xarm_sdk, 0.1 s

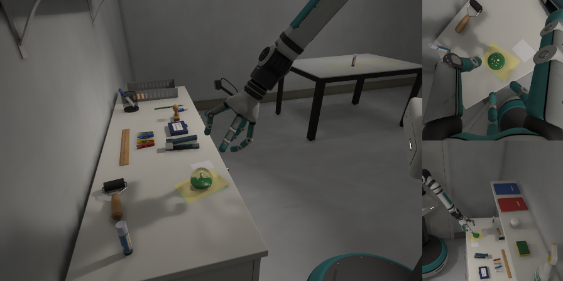R 605 221 964, 43 38 -82, -60 -55 -58, 75, tips 0 -46 147, 112 -36 130, 27 37 146, -27 37 146, -111 -36 131. Camera 284 778 1309, 47 -74 -48, -85 -52 -3
arm.set_servo_cartesian([604.8, 220.8, 964.3, -144.8, -0.4, -47.9])
arm.set_gripper_position(405)
arm.move_thumb(0.0, -45.8, 146.7)
arm.move_index(111.7, -35.9, 130.4)
arm.move_middle(26.7, 36.8, 146.4)
arm.move_ring(-27.1, 36.9, 146.3)
arm.move_little(-111.1, -35.8, 130.9)

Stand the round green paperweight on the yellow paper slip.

arm.set_servo_cartesian([603.6, 219.7, 967.4, -144.9, -0.3, -47.8])
arm.move_thumb(0.0, -45.7, 146.7)
arm.move_index(112.7, -36.7, 129.3)
arm.move_middle(26.7, 37.0, 146.3)
arm.move_ring(-26.9, 36.7, 146.5)
arm.move_little(-112.6, -36.5, 129.3)
